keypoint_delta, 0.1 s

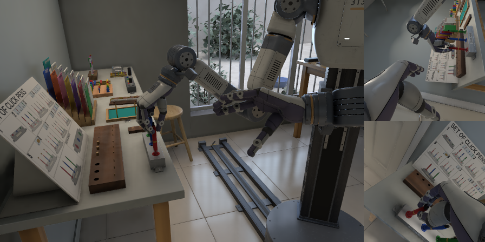R -96 330 729, 0 100 0, -91 0 -41, 6, tips 15 35 124, 24 55 125, 6 57 125, -10 40 64, -21 39 57. L 105 245 519, -83 52 -19, 47 49 -74, 96, tips 15 12 123, 21 -106 124, 4 -106 125, -13 -107 122, -28 -104 102. Base. Camera 453, -1 39 92, 100 4 0

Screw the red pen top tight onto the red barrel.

R500500499496500495503500507t501507498i499497499m500496499r500500497l500500498 L500500500 B500500500
